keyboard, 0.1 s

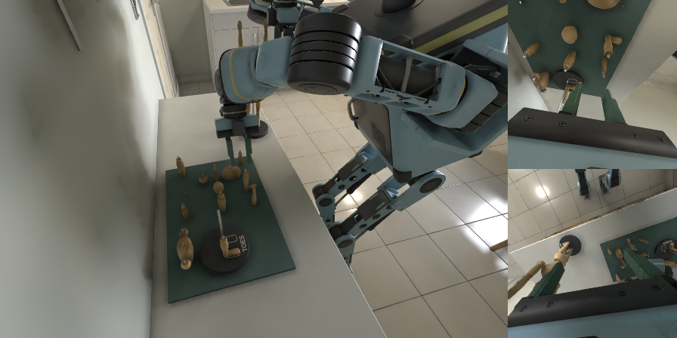R 81 258 762, 0 100 0, 13 0 -99, 110. L -37 461 517, 10 89 -44, 97 0 23, 36. Base. Camera 629, 0 69 72, 100 0 0

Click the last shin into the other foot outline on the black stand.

L> d3 f12 w9 k2 l1
